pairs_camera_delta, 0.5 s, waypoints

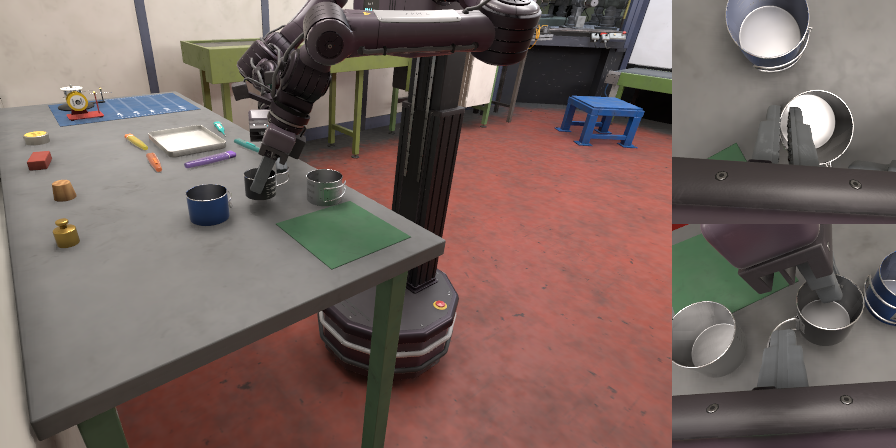R -108 -113 817, 14 93 -35, -98 7 -19, 0. L -142 -73 756, -44 80 41, -6 -48 87, 7. Camera 364, 3 -87 -48

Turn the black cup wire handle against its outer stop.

R: position x=+18 y=+8 z=-14 rotation rx=+0.0 ry=-0.1 rz=-0.2 | L: position x=-1 y=+0 z=-1 rotation rx=+0.0 ry=-0.2 rz=+0.0 grip=-7
